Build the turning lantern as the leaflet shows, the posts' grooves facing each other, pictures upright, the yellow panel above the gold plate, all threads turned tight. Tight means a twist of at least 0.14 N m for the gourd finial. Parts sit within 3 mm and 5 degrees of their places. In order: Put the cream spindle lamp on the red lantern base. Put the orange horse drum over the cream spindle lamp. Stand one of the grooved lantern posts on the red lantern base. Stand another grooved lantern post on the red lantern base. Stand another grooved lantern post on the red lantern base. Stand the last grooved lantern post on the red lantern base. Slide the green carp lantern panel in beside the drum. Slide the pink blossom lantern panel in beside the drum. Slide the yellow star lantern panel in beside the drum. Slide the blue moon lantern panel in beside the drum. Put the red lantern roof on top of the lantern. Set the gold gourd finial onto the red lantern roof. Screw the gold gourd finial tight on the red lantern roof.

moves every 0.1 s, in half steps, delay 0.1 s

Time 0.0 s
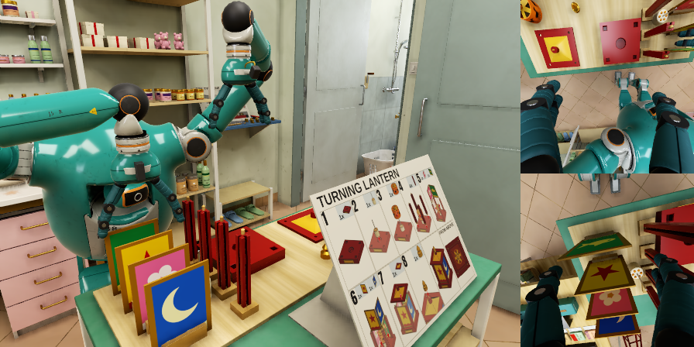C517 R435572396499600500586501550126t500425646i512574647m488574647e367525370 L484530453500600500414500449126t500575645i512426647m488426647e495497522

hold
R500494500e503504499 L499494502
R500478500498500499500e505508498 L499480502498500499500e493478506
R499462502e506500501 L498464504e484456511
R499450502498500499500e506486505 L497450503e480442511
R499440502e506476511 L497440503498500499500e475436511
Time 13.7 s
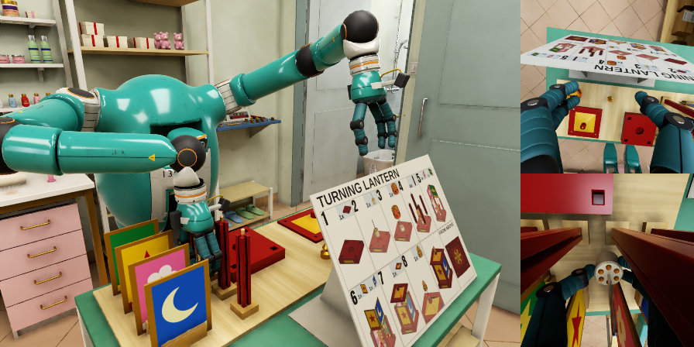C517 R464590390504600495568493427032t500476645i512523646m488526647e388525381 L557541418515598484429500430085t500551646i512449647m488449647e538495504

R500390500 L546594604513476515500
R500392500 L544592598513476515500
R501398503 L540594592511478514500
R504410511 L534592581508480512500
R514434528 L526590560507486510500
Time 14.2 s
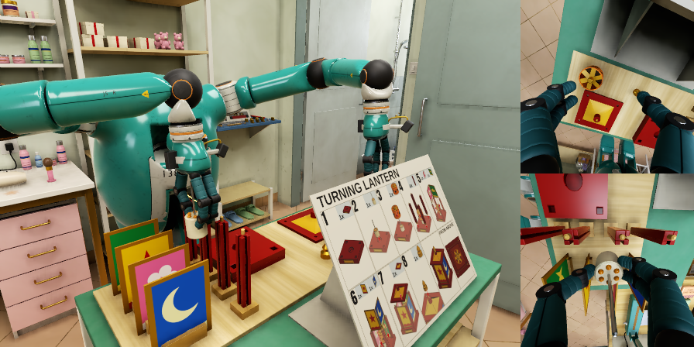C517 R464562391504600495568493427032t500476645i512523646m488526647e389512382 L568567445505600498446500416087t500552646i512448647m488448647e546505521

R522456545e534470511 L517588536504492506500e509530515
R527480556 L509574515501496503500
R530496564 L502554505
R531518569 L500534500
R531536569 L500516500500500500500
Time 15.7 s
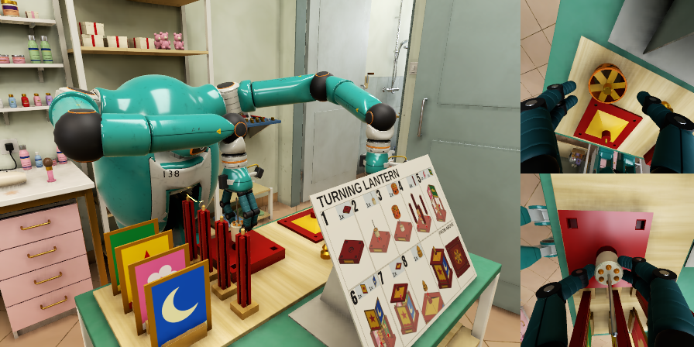C517 R482592428504600495568494427032t500476645i512522646m488526647e417528391 L571588452500600500451500413087t500552646i512448647m488448647e548512522

Rt500512497i500493498m500488497
hold
hold
R502502501501500503500
R502506501500500504500
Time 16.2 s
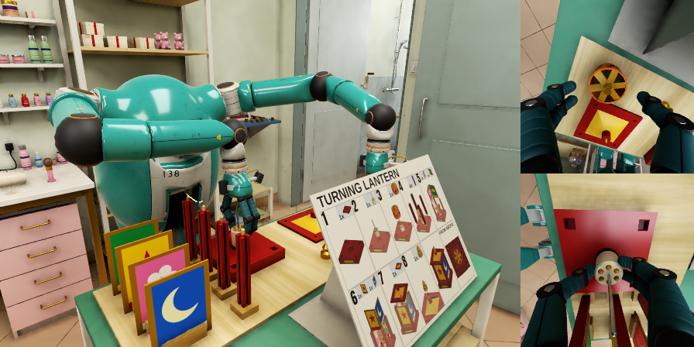C517 R482593428504600495568494427032t500476645i512522646m488526647e417529391 L571588452500600500451500413087t500552646i512448647m488448647e548513522

R502508501499500506500
R502508501
R502510501499500502500
R500512500
R500510500
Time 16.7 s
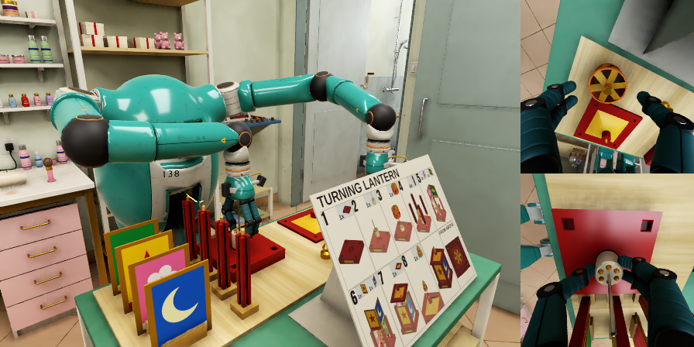C517 R482596428500600495568496427032t500476645i512522646m488526647e419530392 L571588452500600500451500413087t500552646i512448647m488448647e548513522

R500510500
R500510500
R500510500
R500510500
R500512500
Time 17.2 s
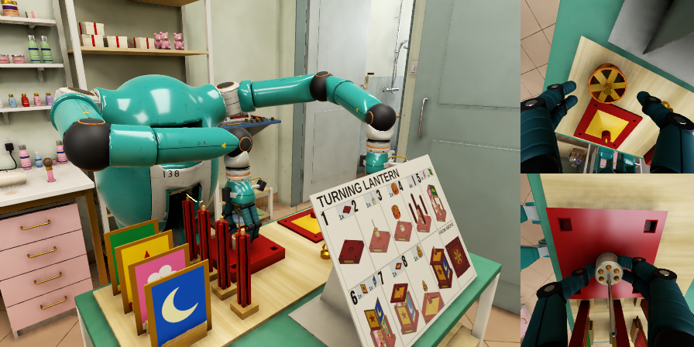C517 R482599428500600495568496427032t500476645i512522646m488526647e419532392 L571588452500600500451500413087t500552646i512448647m488448647e548513522

R500508500
R500500500
hold
hold
hold
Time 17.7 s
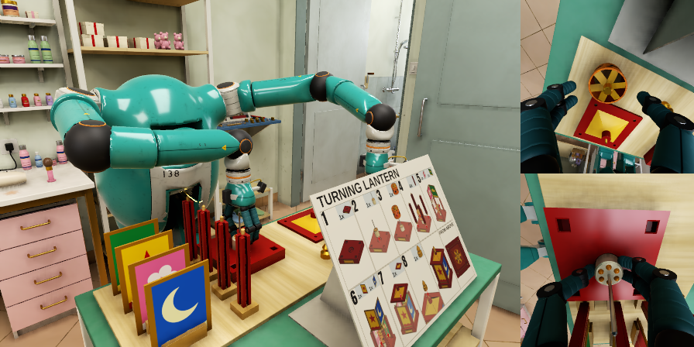C517 R482599428500600495568496427031t500476645i512523646m488526647e419532392 L571588452500600500451500413087t500552646i512448647m488448647e548513522

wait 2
Rt500511497m500489497
R498502499t500505499i500497499m500495499
Rt500499500i500501500m500501500
Rt500498500i500502500m500502500
Rt500497500i500503500m500503500
R500502500t500496500i500504500m500503500
Rt500493500i500508500m500506500
Rm500504500
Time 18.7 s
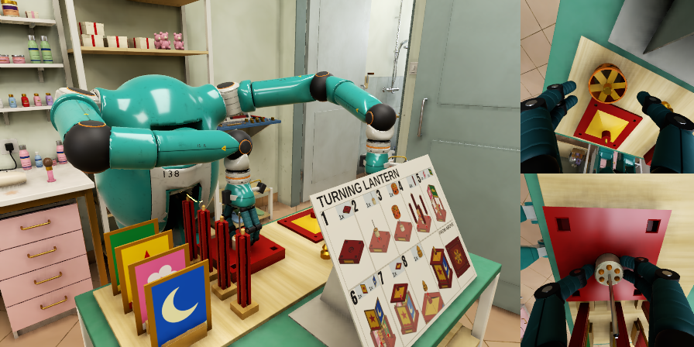C517 R482600428500600495568496427041t500471645i512528646m488530647e419532392 L571588452500600500451500413087t500552646i512448647m488448647e548513522

Rt500495500
hold
L500506500
L498512499
L497528501502502501500
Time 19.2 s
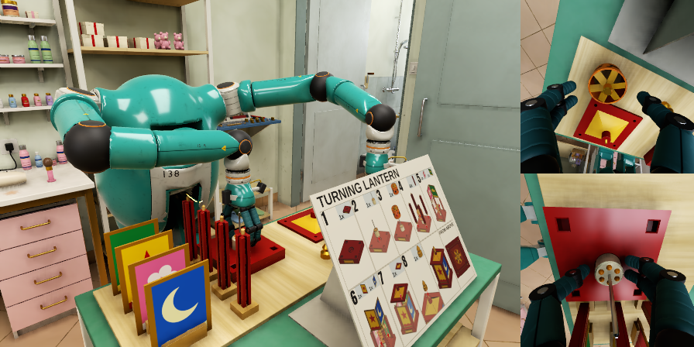C517 R482600428500600495568496427050t500466645i512533646m488533647e419532392 L571589452500600500451500413087t500552646i512448647m488448647e548513522

L497542501t500496500i500503500m500503500
L498548499t500494500i500504500m500504500
L499540497t500491500i500508500m500508500
L500528500t500490500i500512500m500512500
L500514500i500511500m500511500
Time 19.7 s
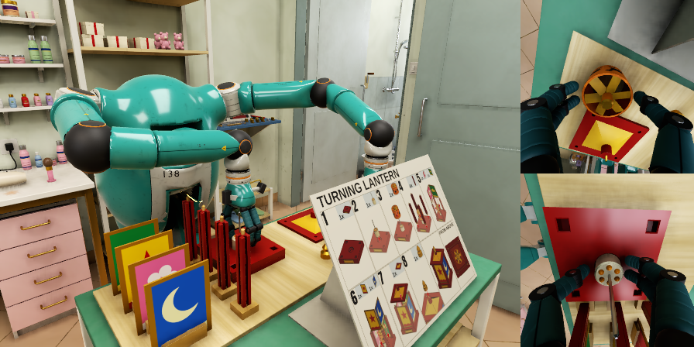C517 R482600428500600495568496427050t500466645i512533646m488533647e419532392 L571599452500600501450501413072t500544646i512455647m488455647e548518520

Li500505500m500505500
Lt500505500i500501500m500501500
Lt500500499i500504499m500504499
Lt500494499i500508499m500508499
Lt500490499i500510499m500510499
R500492500 L500500500t500487499i500512499m500513499
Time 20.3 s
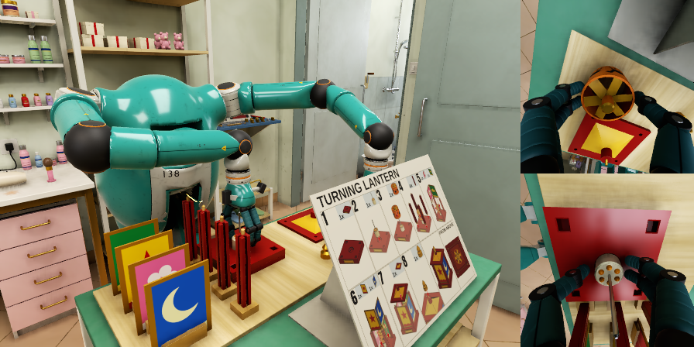C517 R482600428500600495568496427050t500466645i512533646m488533647e419532392 L571600452500600501450501413066t500544646i512461646m488461646e548518520

R500480500 L498500499t500486499i500512499
R499450493503500499500 L493494497t500486498m500512499
R498420484506500496500t500503500i500497500m500496500 L485484495t500485498
R496396455512502488500t500505500i500496500m500495500 L459456488
R492388424522502479500i500496500m500495500 L432428481
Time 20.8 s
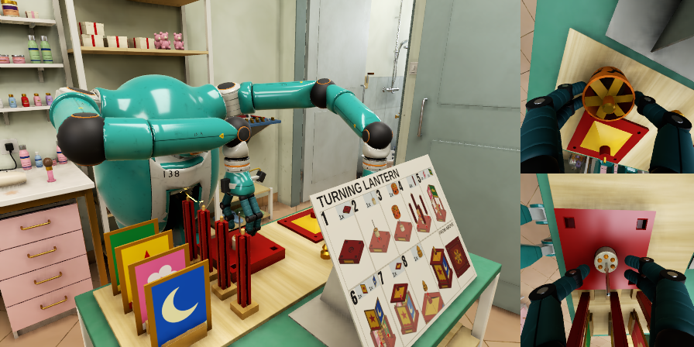C517 R482587426503600498568496427048t500467645i512532646m488531647e414525389 L568597452500600501450501413063t500543645i512463647m488462647e548516521

R490392401529504474500t500505500i500496500m500495500 L409406473
R488408389531504470500t500504500i500496500 L399400472
R490434386533504466500i500498500m500497499 L397404471t500487499e486446483
R491460384533504466500i500498500m500499500 L397414471e483450475
R489484383533502466500t500503499m500497499 L394438468e482464466
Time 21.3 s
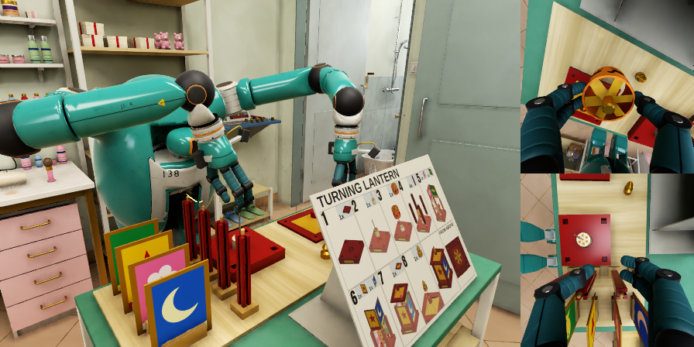C517 R480562399530592524565499424036t500473645i512527646m488525646e388525381 L543572445501600500450501413063t500543645i512463647m488462647e545502518

R490502390530502467500t500507498i500495499m500495499 L396460469e481474459
R492526406524502471500t500501500i500500501m500499500 L398482469
R494538425519502478500t500498501i500500501m500502501 L398492469
R494538454513502486500i500501501m500503501 L395500470
R498524479506502492500 L398498469
